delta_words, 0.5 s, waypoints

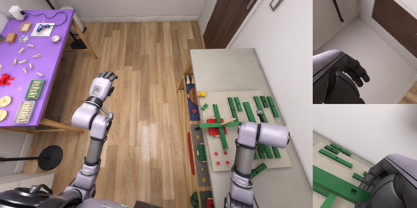R 490 609 104, 0 98 18, 100 0 2, 20, tips 15 29 124, 22 64 125, 5 65 124, -12 43 56, -28 40 51. L -214 537 321, 8 72 69, -29 68 -68, 42, tips 15 -18 124, 23 -76 125, 5 -75 125, -13 -76 122, -34 -76 109. Base. Head 13 69. Camera 882, 0 93 36, 100 0 0

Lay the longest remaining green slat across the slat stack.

R left 76 up 10 away 38 tipaway 1 tipleft 1 close 15t504528489i498482493m500491497r500500500l500500500 L right 0 tipaway 0 close 1t500500500i500500500m500501500r500500500l500500500 B500500500
